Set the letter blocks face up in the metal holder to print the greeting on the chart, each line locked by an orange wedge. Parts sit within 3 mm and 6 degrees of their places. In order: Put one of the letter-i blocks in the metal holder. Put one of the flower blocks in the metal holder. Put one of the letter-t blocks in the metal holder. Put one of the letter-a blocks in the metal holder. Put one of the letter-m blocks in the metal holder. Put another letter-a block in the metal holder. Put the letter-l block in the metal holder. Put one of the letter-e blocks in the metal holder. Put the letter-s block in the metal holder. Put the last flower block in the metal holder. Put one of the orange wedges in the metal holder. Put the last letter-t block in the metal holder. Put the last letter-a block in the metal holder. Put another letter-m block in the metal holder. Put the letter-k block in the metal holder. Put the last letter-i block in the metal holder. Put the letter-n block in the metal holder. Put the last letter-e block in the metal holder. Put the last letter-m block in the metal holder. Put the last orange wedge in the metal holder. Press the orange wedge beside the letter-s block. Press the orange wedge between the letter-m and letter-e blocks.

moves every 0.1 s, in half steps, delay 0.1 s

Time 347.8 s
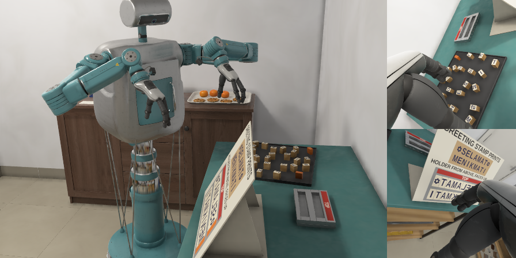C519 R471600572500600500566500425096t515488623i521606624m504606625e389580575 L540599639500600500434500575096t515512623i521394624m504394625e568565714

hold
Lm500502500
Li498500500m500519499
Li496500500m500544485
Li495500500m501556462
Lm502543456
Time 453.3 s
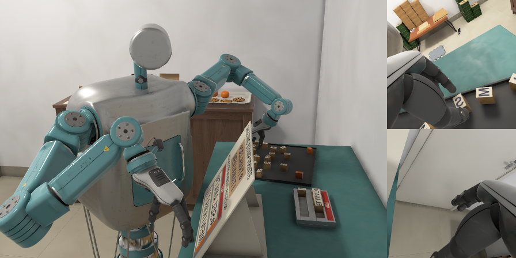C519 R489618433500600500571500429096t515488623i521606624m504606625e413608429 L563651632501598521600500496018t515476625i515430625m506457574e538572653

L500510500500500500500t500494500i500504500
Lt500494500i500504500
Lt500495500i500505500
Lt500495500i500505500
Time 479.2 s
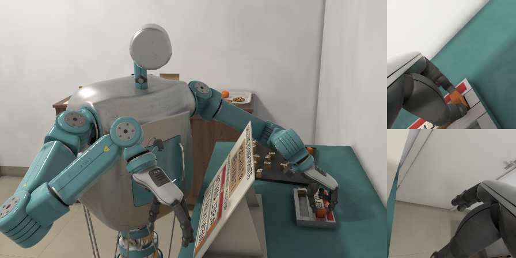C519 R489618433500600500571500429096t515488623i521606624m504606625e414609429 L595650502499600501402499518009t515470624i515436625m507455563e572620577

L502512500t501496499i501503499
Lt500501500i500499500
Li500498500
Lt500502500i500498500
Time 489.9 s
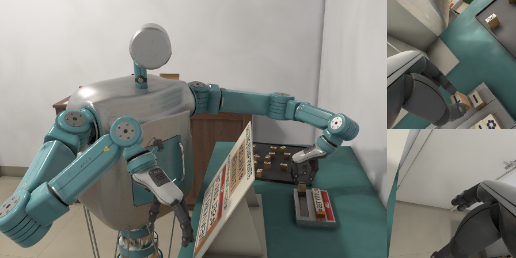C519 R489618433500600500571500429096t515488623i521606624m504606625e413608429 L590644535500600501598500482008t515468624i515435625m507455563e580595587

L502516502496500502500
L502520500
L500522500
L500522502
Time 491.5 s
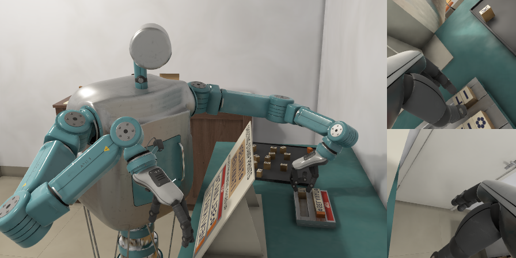C519 R489618433500600500571500429096t515488623i521606624m504606625e413608429 L590650536499600498598501482012t515471624i515432625m507455563e580598588

L507472513500478500500t500504500i500499500m500502507
L509484517500470502500m500502508
L512494525500458500500t500502500m500500506
L513496529500448500500
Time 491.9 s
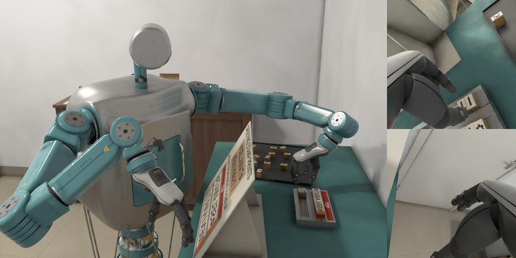C519 R489618433500600500571500429096t515488623i521606624m504606625e413608429 L591644538499600498600501498016t515475624i515431625m507457569e580596594

L515494535500440500500m500500502
L517494540500432500500m499500502e481482583
L519494540500430500500
L519494540498430500500
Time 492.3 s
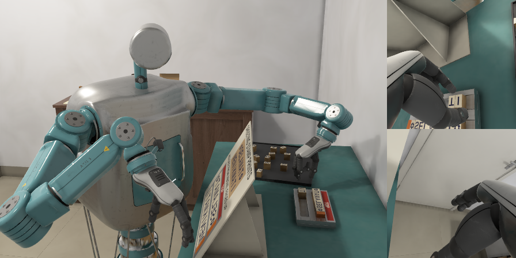C519 R489618433500600500571500429096t515488623i521606624m504606625e413608429 L595643546500600499591500541017t515476624i515430625m507457573e577594609

L519494540498430500500
L518492542500428502500
L518492542500428502500
L519494540500430500500
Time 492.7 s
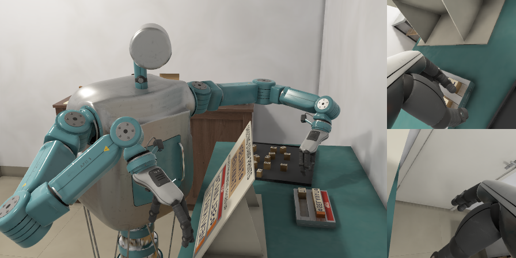C519 R489618433500600500571500429096t515488623i521606624m504606625e413608429 L599642554501600499558500581017t515476624i515430625m506457574e570590626

L519494540500430500500
L516494542500428500500
L516494542500428500500
L517494540498430500500e452478544
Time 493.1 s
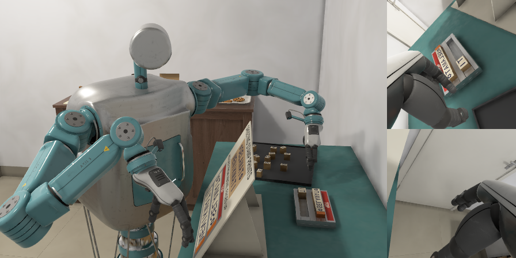C519 R489618433500600500571500429096t515488623i521606624m504606625e413608429 L603641563501600500509500600017t515476624i515430625m506457574e560583639

L516494542498430500500e455478536
L516494544500428500500
L514496547500428502500
L512496549500428500500
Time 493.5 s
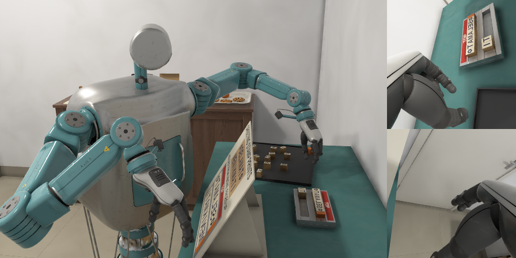C519 R489618433500600500571500429096t515488623i521606624m504606625e414609429 L606640572501600500457500590017t515476624i515430625m506457574e550577647

L509496553500428500500
L505498557498428500500e466482517
L501500562498428500500
L498502570500428500500
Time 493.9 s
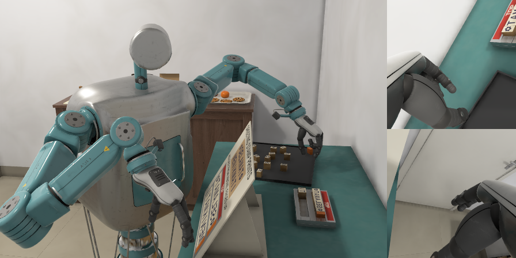C519 R489618433500600500571500429096t515488623i521606624m504606625e414609429 L608639583501600500418501557017t515476624i515430625m506457574e543571651

L491506580500428500500
L482508589500428500500
L471512602500428500500e450494520
L462516613500430502500
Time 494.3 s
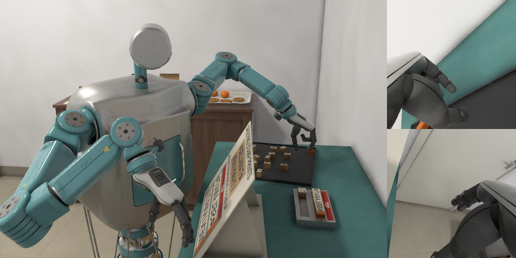C519 R489618433500600500571500429096t515488623i521606624m504606625e413608429 L606640600501600500400501507017t515476624i515430625m506457574e535568654

L460518613500434502500
L463516605500440500500
L471514582500452500500
L479514560500466500500
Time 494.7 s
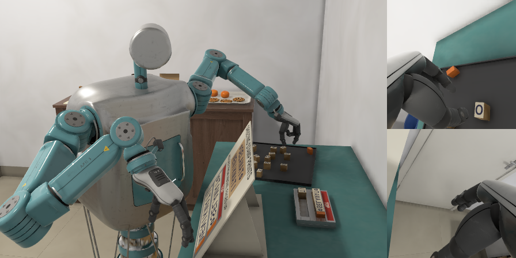C519 R489618433500600500571500429096t515488623i521606624m504606625e413608429 L598643624500600500409500459017t515476624i515430625m506457574e523566657

L487518539500478500500
L490520525502486502500
L495512512502492502500
L500504504
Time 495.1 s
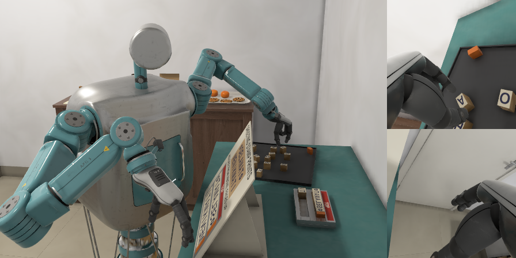C519 R489618433500600500571500429096t515488623i521606624m504606625e413608429 L594647633500600500418500443017t515476624i515430625m506457574e520566658

hold
hold
L506506503
L512514505500502500500
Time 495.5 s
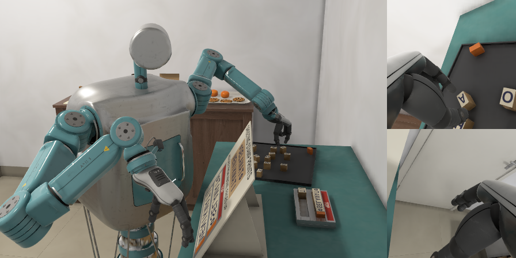C519 R489618433500600500571500429096t515488623i521606624m504606625e413608429 L594648634500600500419500442017t515476624i515430625m506457574e521566658

L512518505
L508520505
L504520502
L500516502t500499500i500502500
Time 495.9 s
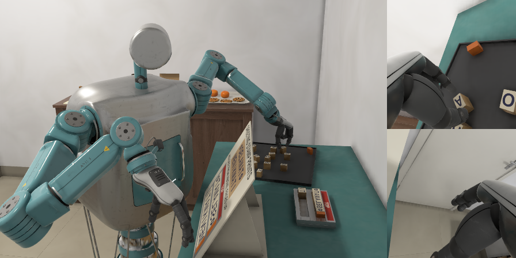C519 R489618433500600500571500429096t515488623i521606624m504606625e413608429 L596651635500600500418500442017t515476624i515430625m506457574e523568658

L500510500t500496500i500504500
hold
Li500504500
Lt500497500i500504500
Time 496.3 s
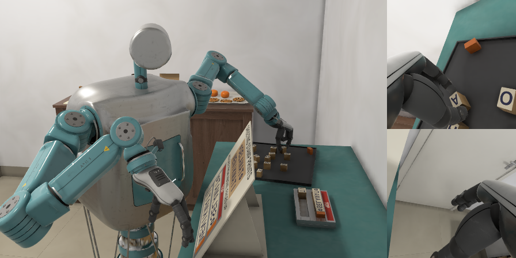C519 R489618433500600500571500429096t515488623i521606624m504606625e413608429 L596653635500600500418500442012t515472624i515433625m506457574e524569658

Li500504500
Lt501500500i500499500
Lt501496499i501505498m500500499
Lt501490498i501511497m500500497
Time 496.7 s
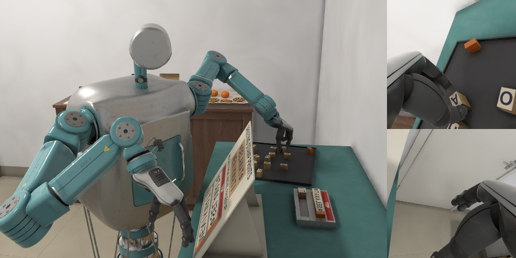C519 R489618433500600500571500429096t515488623i521606624m504606625e413608429 L596653635500600500418500442011t515472624i515434625m506457574e524569658

Lt501486496i502515495
Lt501486496i502513496m500500497
Lt501485496i502514496m500500497
Li502513496m500500497
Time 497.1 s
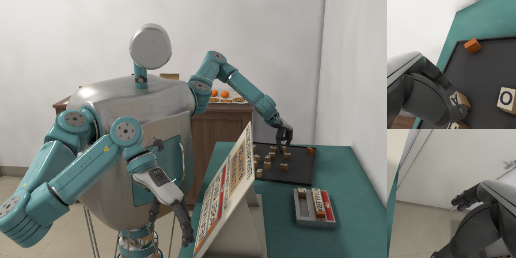C519 R489618433500600500571500429096t515488623i521606624m504606625e413608429 L596653635500600500418500442009t515471624i516437625m506457571e524569658

Lm500500497
Lm500500497
hold
L500492500m500500497
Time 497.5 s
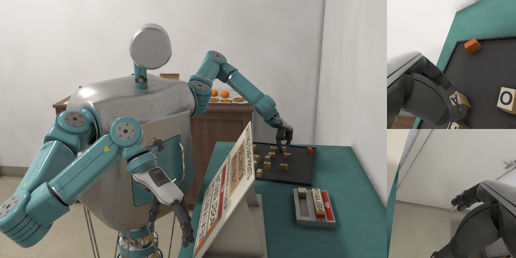C519 R489618433500600500571500429096t515488623i521606624m504606625e413608429 L596653635500600500418500442009t515470624i516437625m506457567e524569658

L500482500e488500503
L500466500
L500452498500502500500m500499498
L503450484500508500500
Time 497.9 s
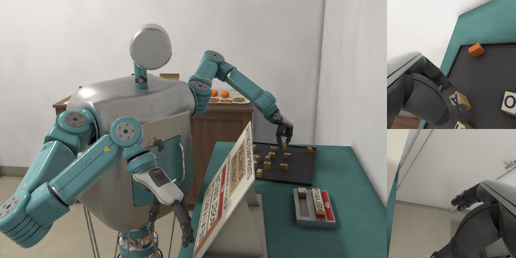C519 R489618433500600500571500429096t515488623i521606624m504606625e414609429 L597648635500600500418500442009t515470624i516437625m506457565e522568658

L509458469500516500500
L514472455500524500500
L519482443500530500500
L523486426500540500500
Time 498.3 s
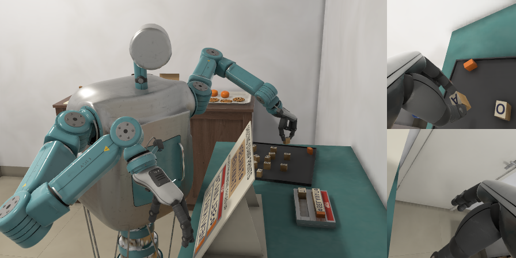C519 R489618433500600500571500429096t515488623i521606624m504606625e414609429 L599640628500600500411500454009t515470624i516437625m506456563e521565657

L528486408500550500500
L534486393500558500500e551516488
L534486385498562500500e558522485
L528486388498566500500e556518481
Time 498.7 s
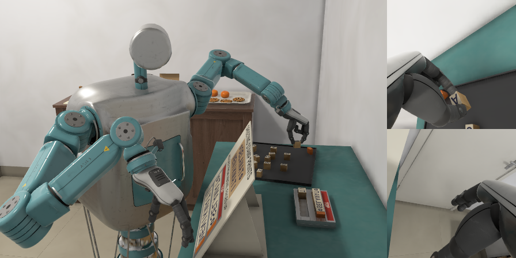C519 R489618433500600500571500429096t515488623i521606624m504606625e414609429 L605637607500600501400500491009t515470624i516437625m506456563e530567655

L521490397500570500500e550516482
L512494411500570500500e542516484
L505496422498570500500e536514483
L500498432498572500500e531516485
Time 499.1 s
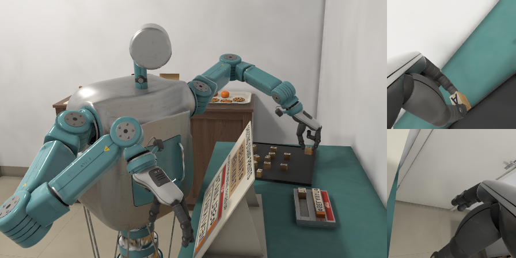C519 R489618433500600500571500429096t515488623i521606624m504606625e414608429 L609635586499600501409499540009t515470624i516437625m506456563e541570651

L495500437498572500500
L491502443500572500500
L489502447500572498500
L486504451500572498500
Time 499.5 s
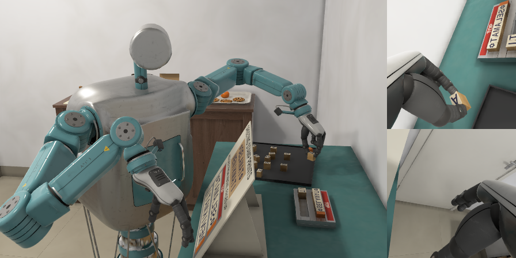C519 R489618433500600500571500429096t515488623i521606624m504606625e414609429 L607635573500600500442499581009t515470624i516437625m506456563e548574648

L484506452500570500500
L482506454500570502500
L482506456500572500500
L480506458500572500500
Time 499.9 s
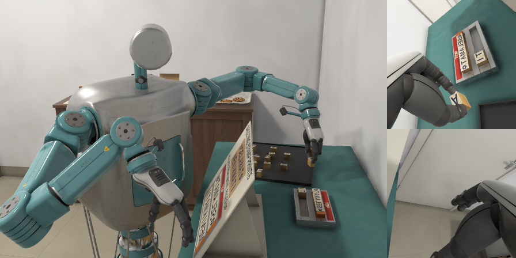C519 R489618433500600500571500429096t515488623i521606624m504606625e414609429 L604636563500600500490500599009t515470624i516437625m506456563e557581641

L480506458500572500500
L482508458500572500500
L482508458500570500500
L480506458500570500500
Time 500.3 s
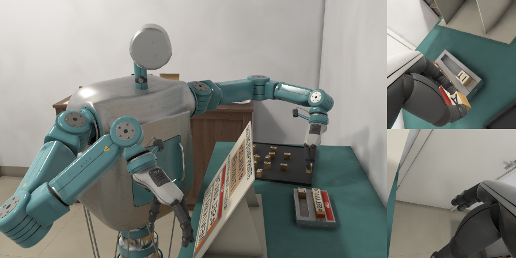C519 R489618433500600500571500429096t515488623i521606624m504606625e414609429 L600638553500600500542500591009t515470624i516437625m506456563e567588630

L480506458500570500500e541522421
L482506456500570500500e538516415
L482506456502572500500
L480508458502572500500
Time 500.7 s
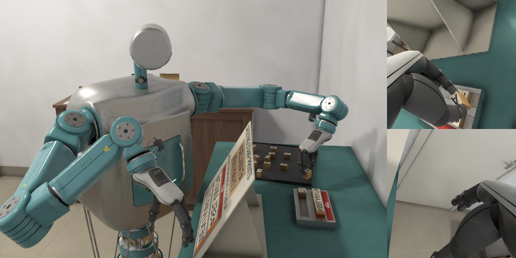C519 R489618433500600500571500429096t515488623i521606624m504606625e414609429 L596639544499600500582501557009t515470624i516437625m506456563e575593614

L480506458500570498500
L481506460500566498500
L483506464500560500500
L487506469500550500500e505492438
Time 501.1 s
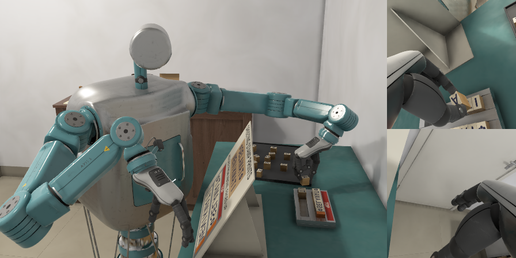C519 R489618433500600500571500429096t515488623i521606624m504606625e414609429 L591640536500600500600500510009t515470624i516437625m506456563e580596595

L490508477502538500500e504484452
L491514485502526500500e503488468
L495520490500518498500e500498480
L499514494e499500492
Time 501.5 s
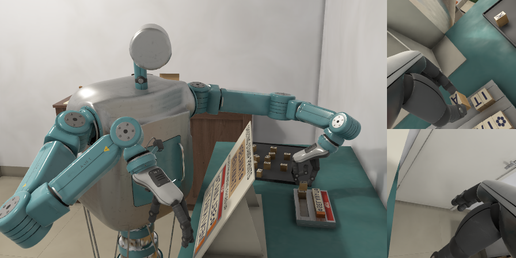C519 R489618433500600500571500429096t515488623i521606624m504606625e414609429 L589643531500600501599501484009t515470624i516437625m506456563e581595585

L498506498500502500500
hold
hold
L500506502498496498500
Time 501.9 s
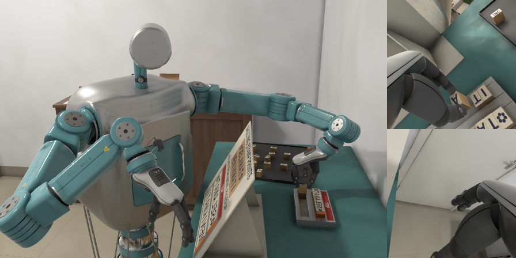C519 R489618433500600500571500429096t515488623i521606624m504606625e413608429 L589644531500600501598500481009t515470624i516437625m506456563e580595583

L500514504496494498500
L502520504
L502522502
L500522500
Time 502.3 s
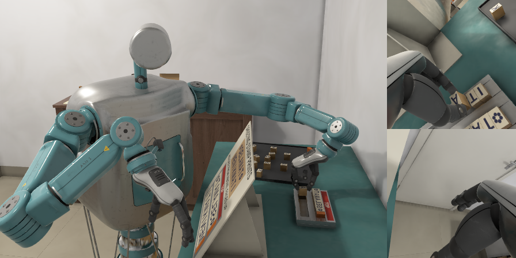C519 R489618433500600500571500429096t515488623i521606624m504606625e413608429 L589647531501600499599499484009t515470624i516437625m506456563e580596585

L500522502
L500520502
L500514504t502489497i501510497
L500506502t500496499i500503499
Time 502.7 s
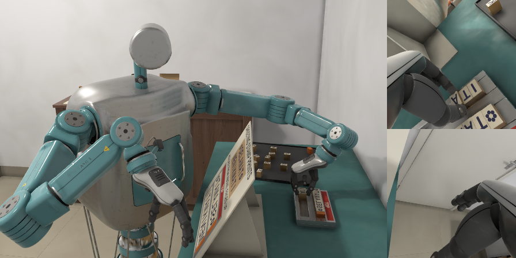C519 R489618433500600500571500429096t515488623i521606624m504606625e413608429 L589652532501600499599499484009t515470624i516437625m506456563e580598585

Lt500501500i500499500
Lt500501500i500499500
Lt500502500i500499500
Li500499500
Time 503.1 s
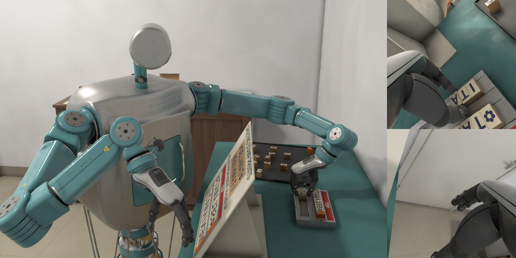C519 R489618433500600500571500429096t515488623i521606624m504606625e413608429 L589652532501600499599499484012t515472624i515435625m506456563e580598585

Lt500501500
L500498500
L500492500t500501500m500500502
L500482502t500503500i500497500m500501506
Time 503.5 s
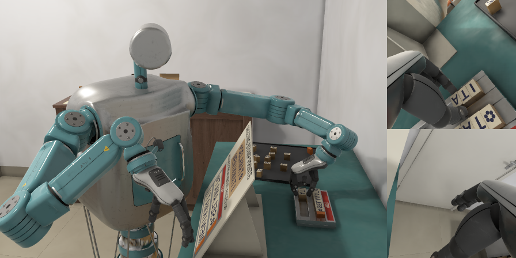C519 R489618433500600500571500429096t515488623i521606624m504606625e413608429 L589652532501600499599499484013t515473624i515434625m506456563e580598585

L497472508500494500500m500502507
L495466516502488500500m500500507
L491474531504478500500i500499500m500500505
L488484543504470500500m500499504
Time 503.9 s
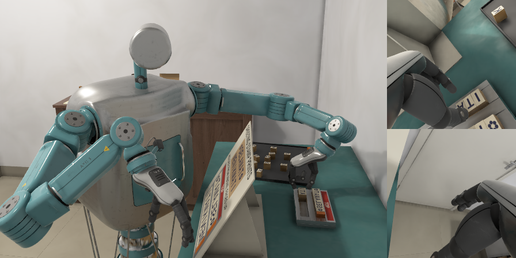C519 R489618433500600500571500429096t515488623i521606624m504606625e413608429 L588646534501600500599499490017t515476624i516431625m506457571e580596588

L485494557504460500500
L480500567504452502500
L477500580506442503500
L474500592506434505500
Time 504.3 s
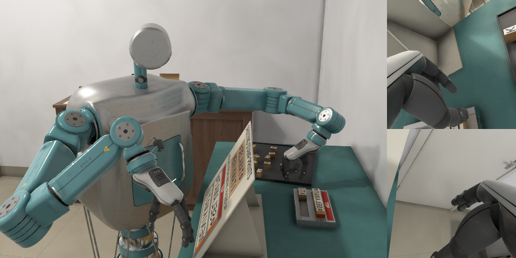C519 R489618433500600500571500429096t515488623i521606624m504606625e413608429 L585645547500600504598499522017t515476624i516430625m506457574e578594606

L471500598506430505500
L471500600506428505500
L473500600505430507500
L473500600503430508500e403448596
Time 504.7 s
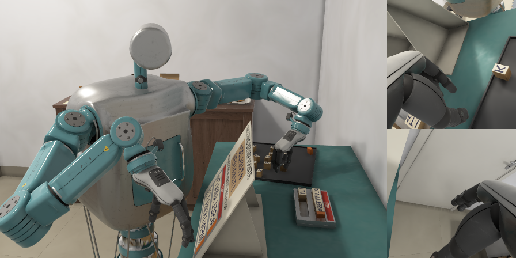C519 R489618433500600500571500429096t515488623i521606624m504606625e413608429 L578645568495600507574499568017t515476624i516430625m506456574e565587633

L473500600503430508500e390450587
L473500600501428506500e383452572
L471500600501430508500e382456558
L471500600501430508500
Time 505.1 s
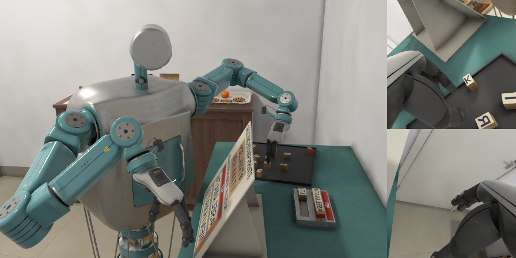C519 R489618433500600500571500429096t515488623i521606624m504606625e414609429 L572645590487599504529500596017t515476624i516430625m506456574e542575652

L473502596501434508500
L476500590501438506500
L481500575499450506500
L485504557500462504500
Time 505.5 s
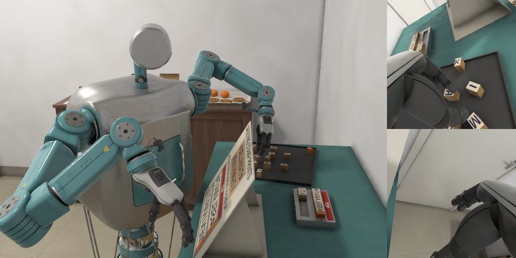C519 R489618433500600500571500429096t515488623i521606624m504606625e413609429 L566645609481598496482500598017t515476624i516430625m506456574e518568659

L491512539500474502500
L492516523500482502500
L497512512
hold
